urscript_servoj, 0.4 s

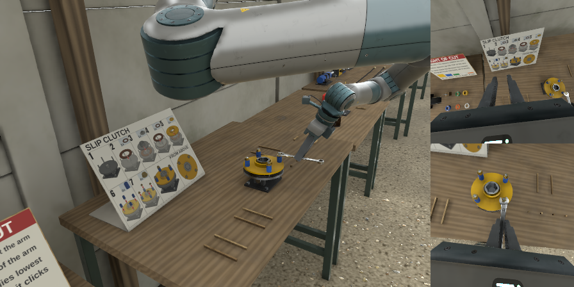R joints 38 37 -74 127 -161 93 78, 500 -149 121, 46 -1 -89, -1 -100 0, 13. L joints 82 47 -64 113 -114 98 60, 674 264 467, 48 1 -88, 2 -100 0, 28. Torso joints 930. Base. Camera 97 856 628, 57 -73 -39, -80 -60 -5
servoj([0.6569, 0.6536, -1.2900, 2.2149, -2.8021, 1.6254, 1.3606]) # right
rq_move(229) # right
servoj([1.4329, 0.8178, -1.1192, 1.9684, -1.9865, 1.7019, 1.0438]) # left
rq_move(200) # left
set_torso([0.930])
set_base([0.000, 0.000, 0.0000])

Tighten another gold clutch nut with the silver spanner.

servoj([0.6442, 0.6080, -1.2732, 2.2004, -2.8211, 1.6891, 1.4301]) # right
rq_move(255) # right
servoj([1.4325, 0.8181, -1.1190, 1.9683, -1.9866, 1.7010, 1.0434]) # left
set_base([0.000, 0.000, 0.0002])
